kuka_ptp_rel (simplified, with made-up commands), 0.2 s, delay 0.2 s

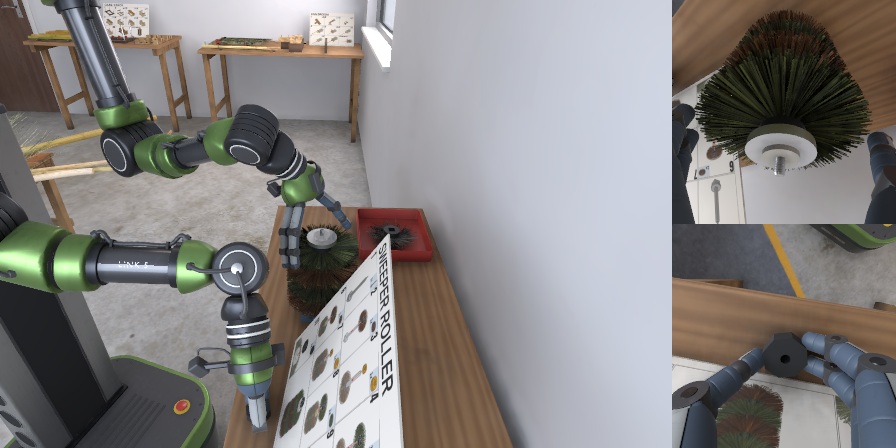R joints -22 20 67 -40 -80 -97, 586 -90 22, 0 0 -100, -55 83 0, 31, tips 0 -24 145, 12 24 147, -12 24 147. L joints -12 6 107 -37 -86 -95, 588 171 169, 37 -13 -92, 32 95 -1, 126, tips 0 84 141, 12 -82 142, -12 -82 142. Torso joints 703. Base. Camera 802 -397 601, -26 80 -54, 94 33 3

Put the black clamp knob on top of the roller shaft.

R: PTP_REL {A1 -0.03, A2 -0.65, A3 3.06, A4 0.41, A5 -0.95, A6 -2.74}
R: GRIP(15.9)
L: PTP_REL {A1 0.11, A2 -0.42, A3 2.22, A4 0.10, A5 -1.36, A6 -1.15}
